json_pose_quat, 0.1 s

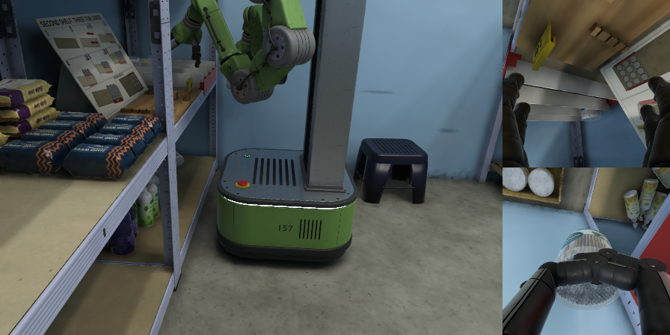R 205 -458 503, 24 -24 -94, 95 25 18, 0, tips 18 27 96, 18 -3 119, -18 48 147, -18 -50 147. L 392 -85 610, 46 -43 -78, 79 59 13, 126, tips 18 74 147, 18 -74 147, -18 -74 147, -18 74 147. Base. Camera 68 1320 817, 4 -92 -39, -100 -5 3
{"right": {"position": [0.205, -0.458, 0.503], "rotation": [0.171, 0.612, 0.772, -0.017], "gripper": 0.000, "thumb": [0.018, 0.027, 0.096], "index": [0.018, -0.003, 0.119], "middle": [-0.018, 0.048, 0.147], "ring": [-0.018, -0.050, 0.147]}, "left": {"position": [0.392, -0.085, 0.610], "rotation": [0.321, 0.442, 0.832, -0.090], "gripper": 0.126, "thumb": [0.018, 0.074, 0.147], "index": [0.018, -0.074, 0.147], "middle": [-0.018, -0.074, 0.147], "ring": [-0.018, 0.074, 0.147]}, "base": [0.000, 0.000, 0.000]}

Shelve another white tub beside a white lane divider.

{"right": {"position": [0.232, -0.455, 0.567], "rotation": [0.273, 0.550, 0.789, 0.001], "thumb": [0.018, 0.028, 0.100], "index": [0.018, -0.012, 0.111], "middle": [-0.018, 0.032, 0.146], "ring": [-0.018, -0.033, 0.147]}, "left": {"position": [0.392, -0.084, 0.610], "rotation": [0.322, 0.443, 0.832, -0.089], "middle": [-0.018, -0.073, 0.147]}}
